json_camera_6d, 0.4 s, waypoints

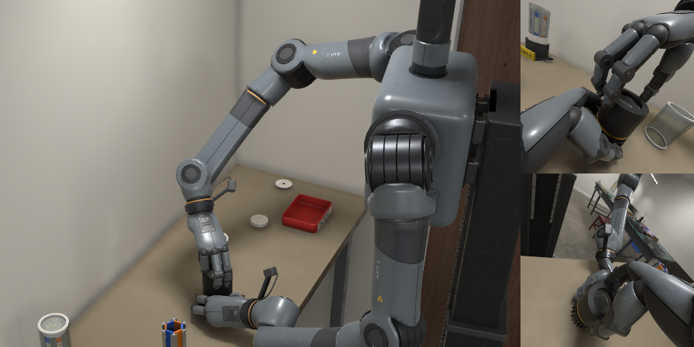R -100 218 1814, -1 87 49, 33 47 -82, 72, tips 17 2 124, 28 91 125, 6 91 124, -13 41 66. L -98 288 1847, -17 1 99, 98 -7 17, 61, tips 16 -7 124, 27 -84 125, 6 -84 125, -14 -43 56. Camera 1198, 3 -87 -50
{"right": {"position": [-0.100, 0.218, 1.814], "rotation": [0.943, -0.154, 0.296, 0.333, 0.470, -0.817], "gripper": 0.072, "thumb": [0.017, 0.002, 0.124], "index": [0.028, 0.091, 0.125], "middle": [0.006, 0.091, 0.124], "ring": [-0.013, 0.041, 0.066]}, "left": {"position": [-0.098, 0.288, 1.847], "rotation": [-0.071, -0.997, 0.000, 0.983, -0.070, 0.172], "gripper": 0.061, "thumb": [0.016, -0.007, 0.124], "index": [0.027, -0.084, 0.125], "middle": [0.006, -0.084, 0.125], "ring": [-0.014, -0.043, 0.056]}}

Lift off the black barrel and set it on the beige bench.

{"right": {"position": [-0.099, 0.220, 1.813], "rotation": [0.890, 0.235, -0.390, -0.456, 0.428, -0.781], "gripper": 0.071, "thumb": [0.017, 0.003, 0.124], "index": [0.028, 0.092, 0.125], "middle": [0.006, 0.091, 0.124], "ring": [-0.013, 0.041, 0.066]}, "left": {"position": [-0.098, 0.288, 1.847], "rotation": [-0.067, -0.998, -0.009, 0.983, -0.067, 0.173], "gripper": 0.046, "thumb": [0.020, -0.047, 0.116], "index": [0.027, -0.063, 0.122], "middle": [0.006, -0.066, 0.121], "ring": [-0.013, -0.042, 0.056]}}
